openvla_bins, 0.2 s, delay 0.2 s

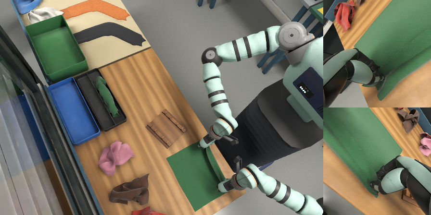R 208 177 1161, 15 29 95, -86 51 -2, 0, tips 12 38 102, 16 45 105, 4 44 104. L 271 344 1095, 15 28 95, 86 -50 1, 0, tips 11 -37 104, 17 -43 106, 4 -42 106. Base. Camera 1938, 8 -40 -91

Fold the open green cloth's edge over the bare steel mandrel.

123 130 126 128 128 128 55 128 122 129 128 133 129 128 132 128 123 131 126 128 128 128 25 128 134 128 128 123 128 128 124 128 128 128 128
